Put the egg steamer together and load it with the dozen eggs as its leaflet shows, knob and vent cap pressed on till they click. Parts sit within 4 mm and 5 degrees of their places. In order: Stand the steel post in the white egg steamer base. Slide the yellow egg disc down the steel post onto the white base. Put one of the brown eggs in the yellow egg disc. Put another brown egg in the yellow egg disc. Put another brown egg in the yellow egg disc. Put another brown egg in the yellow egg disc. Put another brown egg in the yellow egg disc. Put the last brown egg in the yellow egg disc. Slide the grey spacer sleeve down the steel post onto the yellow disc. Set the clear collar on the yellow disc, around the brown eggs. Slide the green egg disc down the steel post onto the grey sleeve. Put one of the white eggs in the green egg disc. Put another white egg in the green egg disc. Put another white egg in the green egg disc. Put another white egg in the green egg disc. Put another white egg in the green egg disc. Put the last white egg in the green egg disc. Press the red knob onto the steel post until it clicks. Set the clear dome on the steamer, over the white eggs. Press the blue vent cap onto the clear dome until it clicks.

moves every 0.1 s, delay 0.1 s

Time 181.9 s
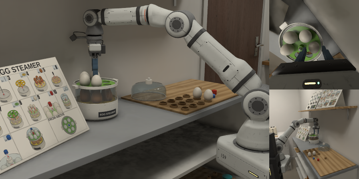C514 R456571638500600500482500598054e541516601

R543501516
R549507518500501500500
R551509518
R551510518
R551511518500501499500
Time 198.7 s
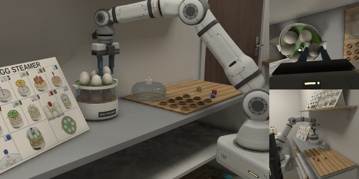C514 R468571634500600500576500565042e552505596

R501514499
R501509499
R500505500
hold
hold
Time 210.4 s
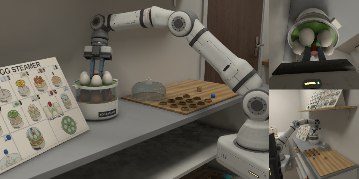C514 R458573624493590458599501486023e544516606

R499501500
hold
R500501500
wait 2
R500501500500500500510
R500501500500500500508
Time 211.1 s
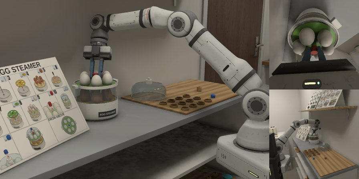C514 R458573624494590458599500486023e543517606

hold
hold
hold
hold
R500495500
R500487500
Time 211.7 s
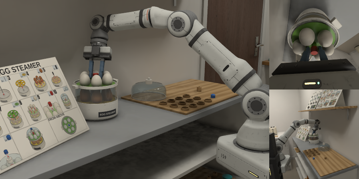C514 R458574624494590458599500486031e543517606

R500481499
R500481497
R500487497
R500494498
hold
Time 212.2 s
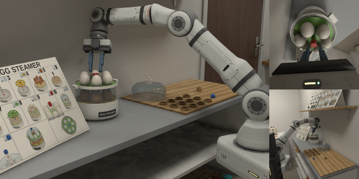C514 R458566623494591458599500486031e544516605

hold
hold
R500500500500500500469
hold
hold
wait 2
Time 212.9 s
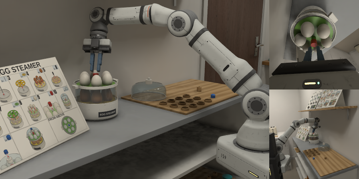C514 R458566623494590458599500486012e543516605

hold
R501501500
R501504500
R500506501
R499507501
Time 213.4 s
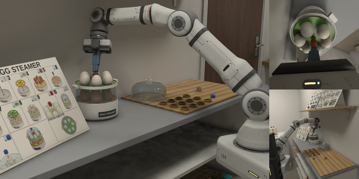C514 R458567623494590458599500486000e544516605

R500505500
hold
hold
hold
R500507500
R500509500
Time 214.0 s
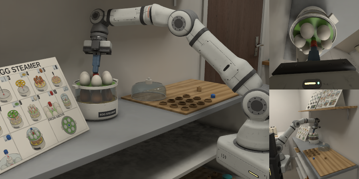C514 R458568623493590458599501486000e544516605

R499512500
R499515500
hold
hold
hold
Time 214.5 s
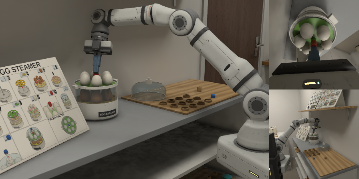C514 R458568624493590458599502486000e544516605

R498513499
R498512499
R498515499
R498519500
hold
R498519500
hold
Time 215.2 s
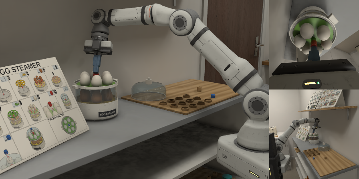C514 R458568624492590458599502486000e544516605

hold
R498515499
R498510499
R498502499
R498496499
R499494499
hold
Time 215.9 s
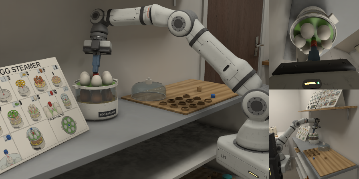C514 R458567623494590458599500486000e544516605

hold
hold
R500500500500500500531
hold
hold
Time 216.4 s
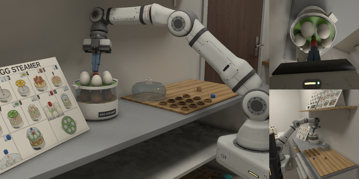C514 R458566623494591458599500486005e543516605

hold
hold
hold
R501499501
R503491503
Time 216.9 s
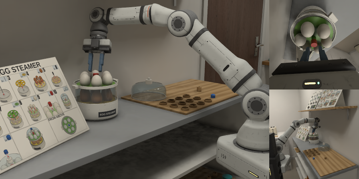C514 R458566623494590458599500486031e543516605

R506484507501500500500
R516489519
R526499531501500499500
R534508539501500499500
R536512542502500500500
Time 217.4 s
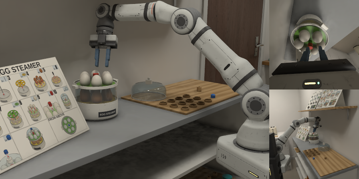C514 R466563633494591459599500486031e547514608

R537515542502500500500
R537516543502500499500
R537516543502500499500
R537515543
R537515543502500500500
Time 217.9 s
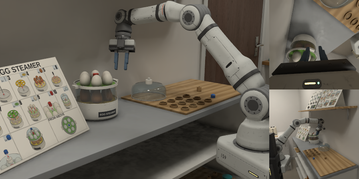C514 R484570655494592462599500486031e556511616

R536516543
R536516542502500499500
R537516542502500499500
R537516542
R536515541502500500500
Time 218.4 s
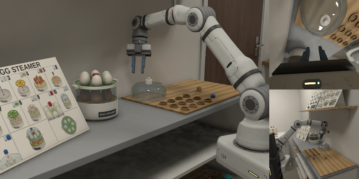C514 R503578678495593464599500486031e563514626

R530513536
R523510526
R512505514
R504502505501500499500
hold
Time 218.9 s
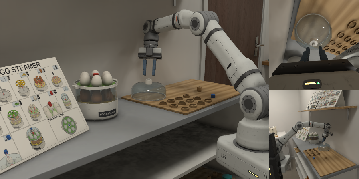C514 R515583692495594466599500486031e568518635

hold
R500500500500500500517
hold
hold
hold
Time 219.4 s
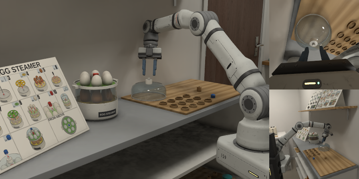C514 R514584692495594466599500486042e568518635

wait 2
R500501500
R500508500
R500517501
R500520501
R500517501
